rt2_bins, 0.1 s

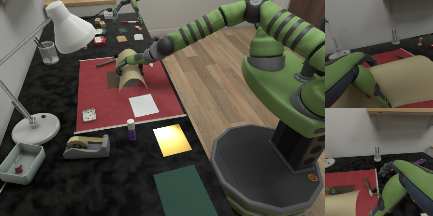R 679 -525 192, 19 46 -87, 93 -37 0, 118, tips 15 -28 141, 23 110 144, 6 110 144. L 707 -289 33, 19 -42 -89, -98 0 -21, 94, tips 15 15 145, 23 -92 144, 6 -95 144. Camera 788 730 661, -17 -74 -65, -97 23 0

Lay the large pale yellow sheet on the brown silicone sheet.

0 128 128 128 128 128 128 0 128 128 128 128 128 128 128 128 128 128 128 128 128 128 128 50 128 128 128 128 124 128 128 124 128
